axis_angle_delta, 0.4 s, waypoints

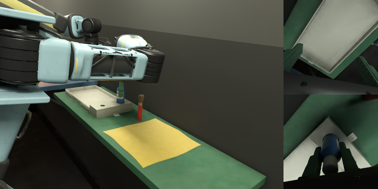R 499 36 87, 0 1 -100, -50 -87 -1, 35. L 461 242 150, 0 0 -100, -91 -42 0, 110. Base. Camera -34 -761 401, 60 73 -32, 78 -62 7

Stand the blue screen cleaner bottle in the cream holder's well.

right position: 0.0 0.0 -1.4; rotation: 0.67 -0.72 -0.15 0.1; gripper: 2.5
left position: 0.0 0.0 0.0
